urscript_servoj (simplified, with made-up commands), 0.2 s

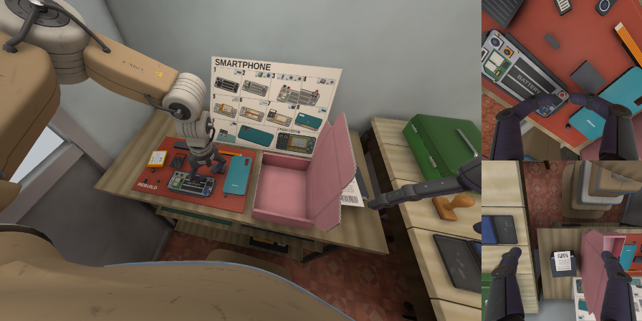R joints 148 39 -107 137 -71 44 99, 253 -240 277, 0 0 -100, 0 100 0, 126, tips 0 -74 146, 0 74 147. L joints 105 21 -125 107 -57 3 -48, 367 200 30, 1 0 -100, 75 -66 1, 21, tips 0 20 130, 0 -18 131. Torso joints 480. Base. Camera 94 18 540, 57 15 -80, 25 -97 0
right: servoj([2.5826, 0.6798, -1.8592, 2.3933, -1.2323, 0.7663, 1.7352])
right: rq_move(0)
right: set_thumb([0.000, -0.074, 0.146])
right: set_index([0.000, 0.074, 0.147])
left: servoj([1.8311, 0.3593, -2.1896, 1.8601, -0.9985, 0.0553, -0.8402])
left: rq_move(212)
left: set_thumb([0.000, 0.020, 0.130])
left: set_index([0.000, -0.018, 0.131])
set_torso([0.480])
set_base([0.000, 0.000, 0.0000])

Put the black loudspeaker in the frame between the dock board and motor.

right: servoj([2.5809, 0.6791, -1.8605, 2.3921, -1.2322, 0.7647, 1.7339])
left: servoj([1.8341, 0.4028, -2.1992, 1.7820, -1.0060, 0.0975, -0.8461])
left: rq_move(209)
left: set_thumb([0.000, 0.020, 0.131])
left: set_index([0.000, -0.019, 0.131])
set_base([0.000, 0.000, -0.0001])
